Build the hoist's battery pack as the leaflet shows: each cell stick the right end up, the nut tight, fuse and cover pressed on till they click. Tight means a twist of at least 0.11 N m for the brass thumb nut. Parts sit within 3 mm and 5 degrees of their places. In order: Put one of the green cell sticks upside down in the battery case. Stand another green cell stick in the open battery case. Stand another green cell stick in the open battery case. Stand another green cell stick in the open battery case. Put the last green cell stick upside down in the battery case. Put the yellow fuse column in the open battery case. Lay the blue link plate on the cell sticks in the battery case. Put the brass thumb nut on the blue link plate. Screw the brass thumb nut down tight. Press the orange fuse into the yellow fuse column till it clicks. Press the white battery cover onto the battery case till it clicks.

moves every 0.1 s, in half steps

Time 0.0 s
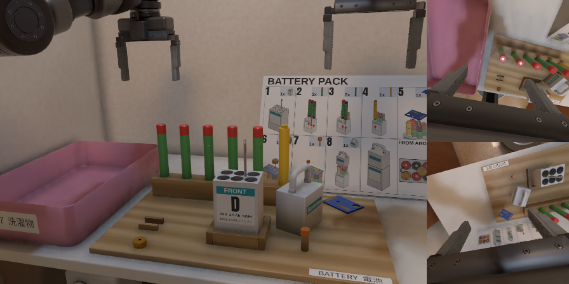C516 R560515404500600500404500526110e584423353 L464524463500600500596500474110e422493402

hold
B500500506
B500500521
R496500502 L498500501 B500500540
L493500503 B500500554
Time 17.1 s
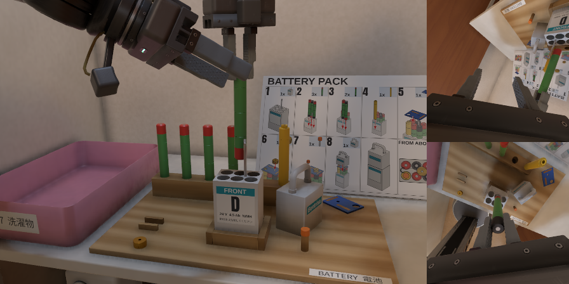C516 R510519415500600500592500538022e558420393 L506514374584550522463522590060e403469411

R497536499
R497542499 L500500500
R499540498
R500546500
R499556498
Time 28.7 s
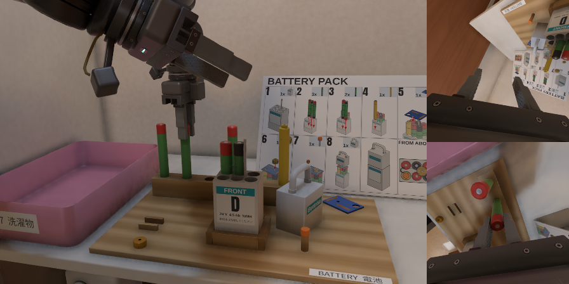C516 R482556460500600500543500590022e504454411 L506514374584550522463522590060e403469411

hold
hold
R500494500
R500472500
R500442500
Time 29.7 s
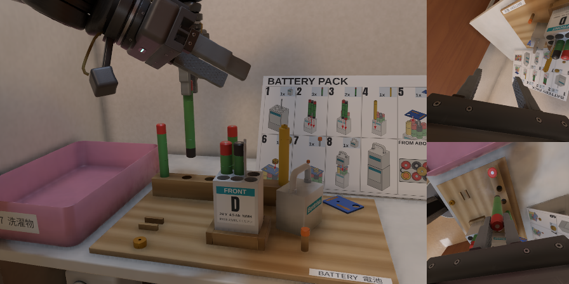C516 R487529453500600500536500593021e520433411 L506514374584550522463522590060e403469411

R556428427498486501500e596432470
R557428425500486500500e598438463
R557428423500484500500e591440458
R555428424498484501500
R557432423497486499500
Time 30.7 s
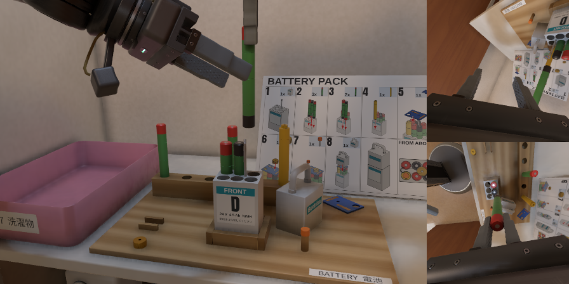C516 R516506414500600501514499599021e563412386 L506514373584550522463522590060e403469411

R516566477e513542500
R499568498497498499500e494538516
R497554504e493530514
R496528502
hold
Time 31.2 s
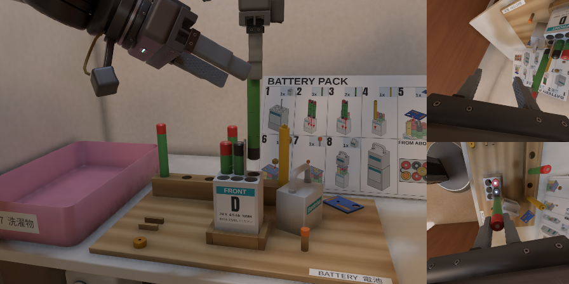C516 R517519413500600500513500599021e564421388 L506514374584550522463522590060e403469411

hold
R501496497
hold
R499508503
R499528503
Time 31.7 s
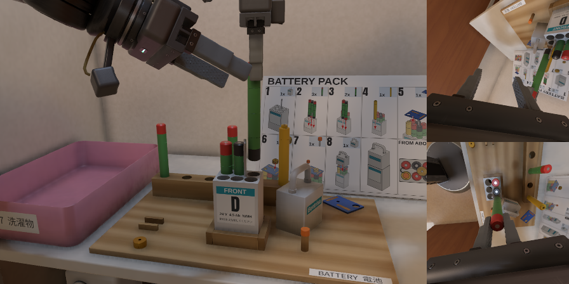C516 R517520413500600500513500599021e564421388 L506514374584550522463522590060e403469411

R500540500
R500540500
R500540500
R497548499
R499566498
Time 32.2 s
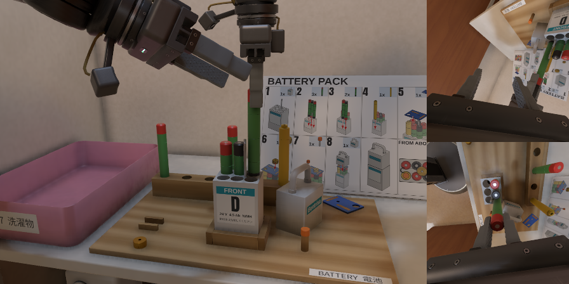C516 R517532413500600500514500599021e564429390 L506514373584550522463522590060e403469411

R497582499
R499590498e483558515
R499584498502500499500
R499566498
R499546498
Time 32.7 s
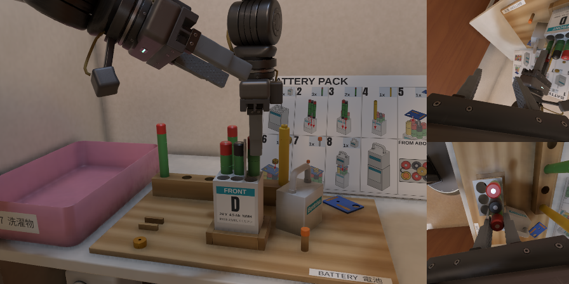C516 R517553413500600500513500599021e560444393 L506514374584550522463522590060e403469411

R500526500
hold
hold
hold
hold
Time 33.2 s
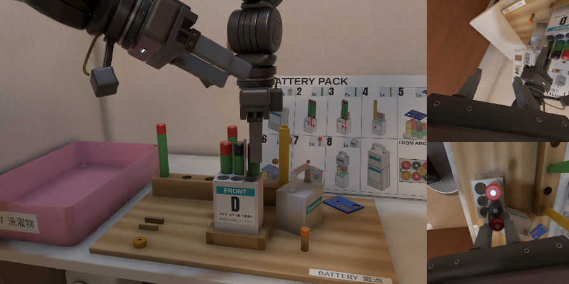C516 R517555413500600500513500599021e560446393 L506514373584550522463522590060e403469411

R500502500500500500519
hold
hold
hold
hold
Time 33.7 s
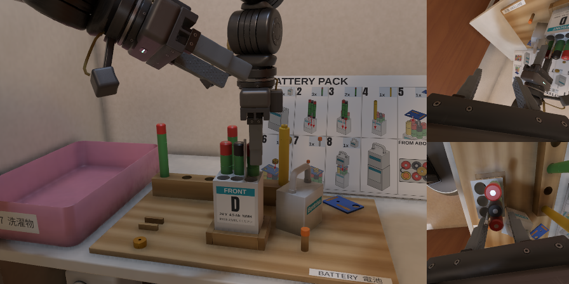C516 R517555413500600500513500599040e559446393 L506514374584550522463522590060e403469411

hold
R497484499
R500460500
R491438509500506500500
R476428524500512500500
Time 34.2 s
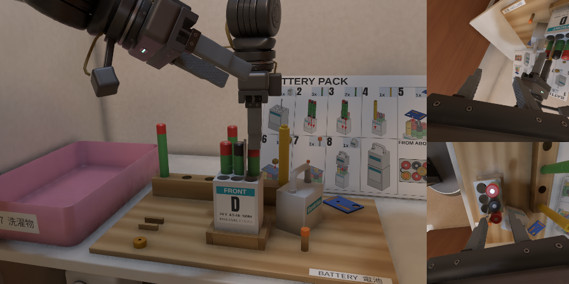C516 R516546414500600501516499599040e560442393 L506514373584550522463522590060e403469411

R455440545500522500500
R436468565500532500500
R423492576498538501500
R420500579498540501500
R421500581500540500500
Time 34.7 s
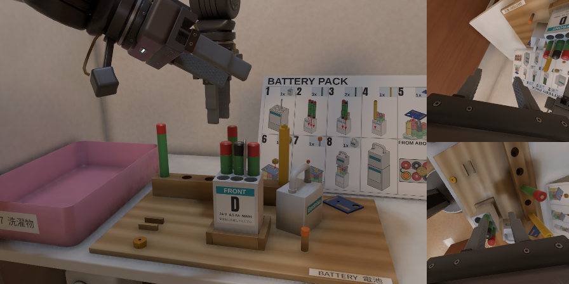C516 R499540432500600500545500590040e545439403 L506514374584550522463522590060e403469411

R422500579500540500500
R422500579502540499500
R422500579502540499500
R421500581500538500500
R421498581500538500500
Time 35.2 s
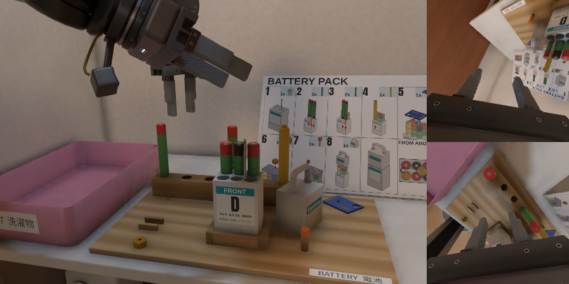C516 R479540452500600499572501569040e519444411 L506514374584550522463522590060e403469411

R427508574502536499500
R439526564502532499500
R460544543502522499500
R482556522
R499560507
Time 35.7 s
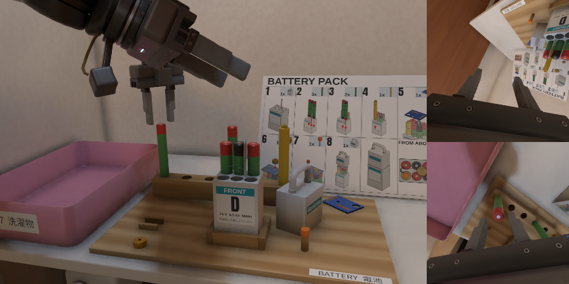C516 R467548463500600499585501553040e487455410 L506514374584550522463522590060e403469411

R505556502
R504538503503500501500
hold
hold
hold
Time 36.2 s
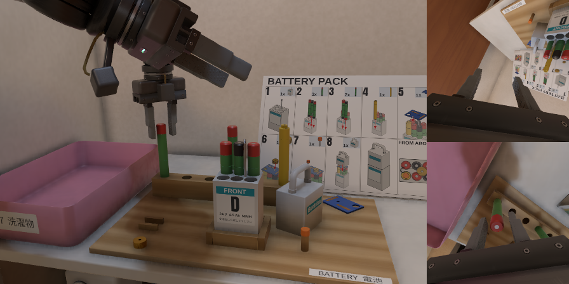C516 R468556464500600500585500553040e482463407 L506514374584550522463522590060e403469411

hold
R500500500500500500460
hold
hold
hold
hold
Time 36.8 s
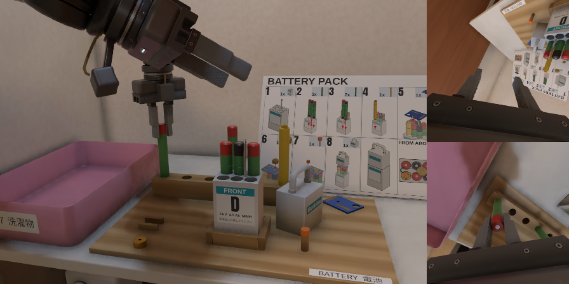C516 R468556464500600500585500553022e482463407 L506514374584550522463522590060e403469411

hold
R502496499
R502474499500502500500
R502444499500504500500
R501412497500506500500
R505394491498508501500
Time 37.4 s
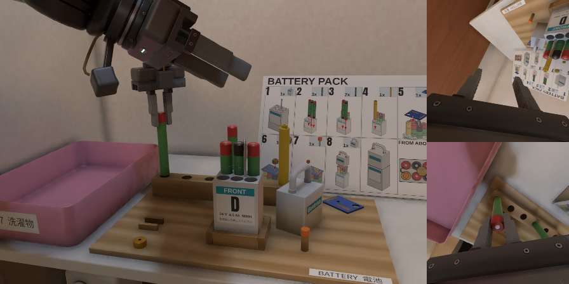C516 R468547464500600500586500551022e490454410 L506514374584550522463522590060e403469411

R520396471498518501500e597416519
R536408450500528500500e623418509
R550422432500534500500e631420501
R557430423498538501500e616420488
R558438417498540501500e605424479
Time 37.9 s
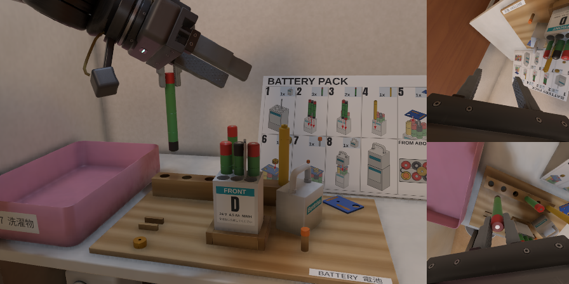C516 R477525451500600501595500530022e518434411 L506514374584550522463522590060e403469411

R557438418498542501500e596428473
R555438419498540501500e589434467
R557440418497540499500e580436463
R557440418497540499500e575440458
R558444417498540501500e572436451
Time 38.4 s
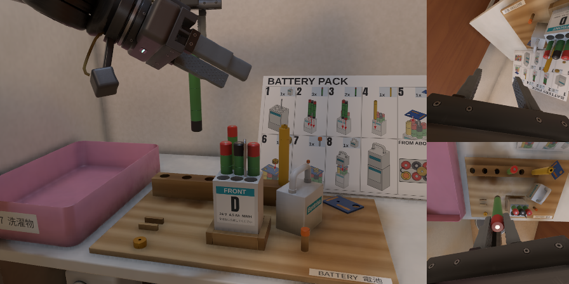C516 R491509431500600501600500495022e540417402 L506514374584550522463522590060e403469411

R561458414498534501500e571450449
R565478408496528500500e577474448
R561502409496524500500e575502454
R557520418497520499500e565516461
R536546450497512499500e534530484
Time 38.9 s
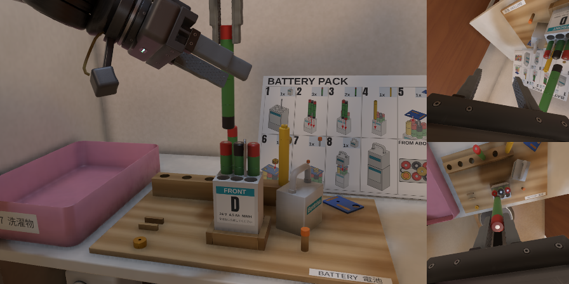C516 R506505410500600501596501471022e559412390 L506514373584550522463522590060e403469411

R515566480e511544506
R501568497e501548515
R496552502500500500500e499538512
R497526499e498520505
Re496504502
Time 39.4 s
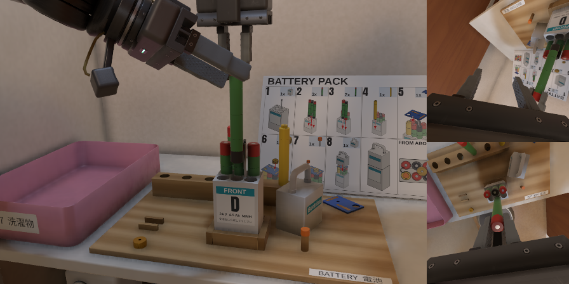C516 R508519408500600500595500470022e560422392 L506514374584550522463522590060e403469411

hold
hold
hold
R497518504
R496538502
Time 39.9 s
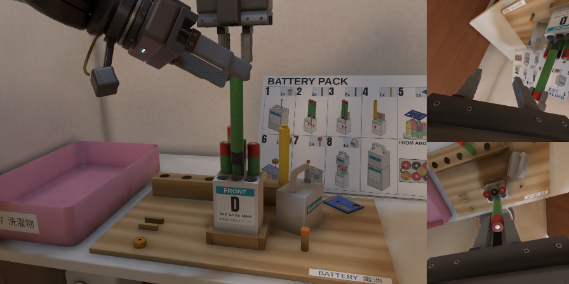C516 R508520407500600500595500469022e559422392 L506514374584550522463522590060e403469411

R497544499
R500540500
R500544500
R497554499
R497574499
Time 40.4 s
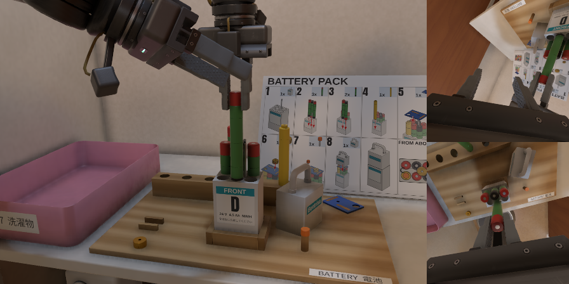C516 R508532407500600500595500469022e558432394 L506514373584550522463522590060e403469411

R497588499e485560511
R499588498
R500576500
R499556498
R497536499
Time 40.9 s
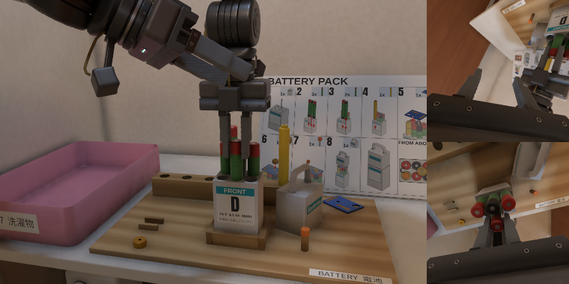C516 R507553407500600500595500469022e555447396 L506514374584550522463522590060e403469411

R497516499
R500504500
hold
R500502500500500500500
hold
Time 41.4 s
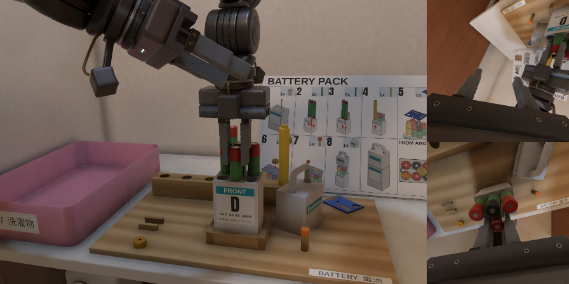C516 R507555407500600500595500470022e555448396 L506514373584550522463522590060e403469411

hold
R500504500500500500519
hold
hold
hold
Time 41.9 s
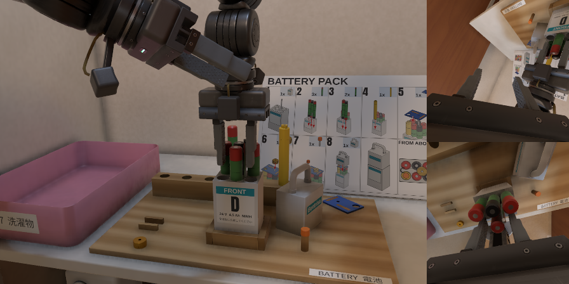C516 R507555407500600500595500470041e555449396 L506514374584550522463522590060e403469411

hold
hold
R499484498
R500460500
R501438511500498500500
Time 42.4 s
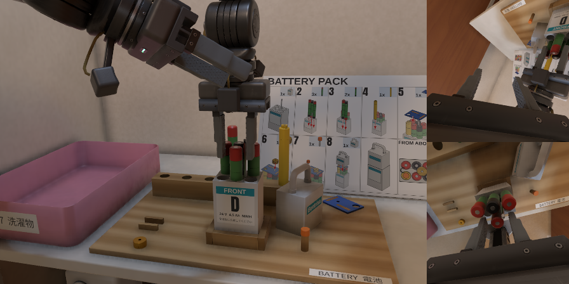C516 R507550408500600500595500470041e555446396 L506514374584550522463522590060e403469411

R499428531500494500500
R501440559500488500500
R501468588500480500500e471464518
R501490606500476500500
R500500613500476500500
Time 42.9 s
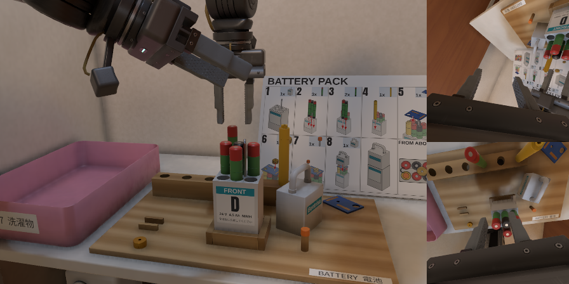C516 R508540427500600500599500484041e551436399 L506514373584550522463522590060e403469411

R501500610500476500500
R502500607500476500500
R502508598502478499500
R501526581502482499500
R499544555502488499500
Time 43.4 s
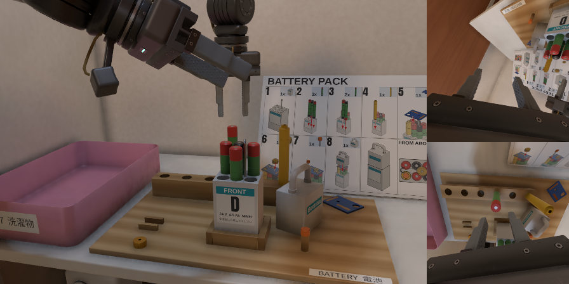C516 R508544451500600499600500503041e536439406 L506514373584550522463522590060e403469411

R499560527
R501562506e483556501
R501554497
R501538497
hold
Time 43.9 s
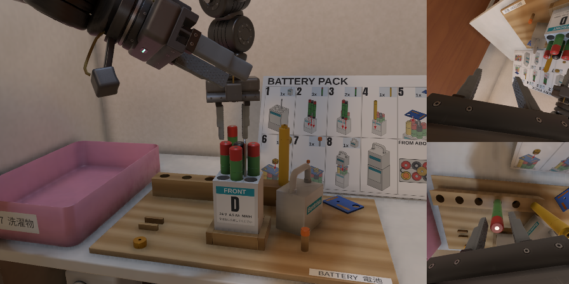C516 R508556453500600500600500504041e530451407 L506514373584550522463522590060e403469411

hold
hold
hold
R502500499500500500460
hold
